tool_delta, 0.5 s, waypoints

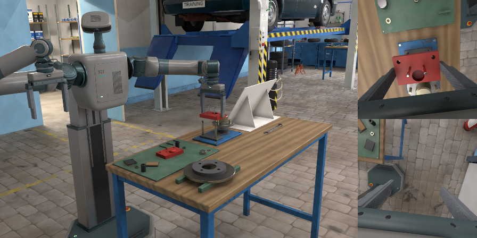R -531 324 1334, 0 100 0, -67 0 -75, 128. L 174 474 1814, 1 100 0, -75 1 66, 120. Base. Camera 621, -1 27 96, 100 3 0

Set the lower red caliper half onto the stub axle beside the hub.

R500500500500500500500 L497506511499501501490 B500500500
